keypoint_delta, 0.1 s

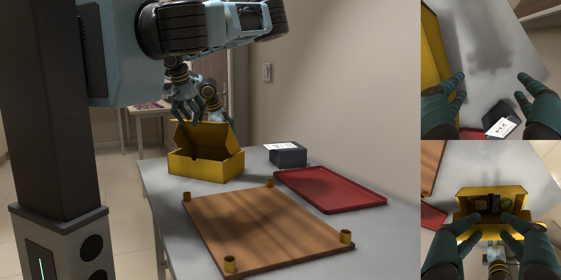R -71 185 1055, 17 95 27, -84 0 55, 32, tips 18 -24 131, 19 24 131, -19 24 131, -19 -24 131. L 45 298 1255, 25 93 28, 49 -37 79, 87, tips 19 52 131, 19 -51 131, -19 -52 131, -19 51 131. Base. Camera 401, -1 24 97, 100 4 0

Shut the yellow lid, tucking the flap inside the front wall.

R500500500504501498496501503t500500500i500500500m500500500r500499500 L504502496503498504499502497t500500499i500500501m500500499r500500500 B500500500
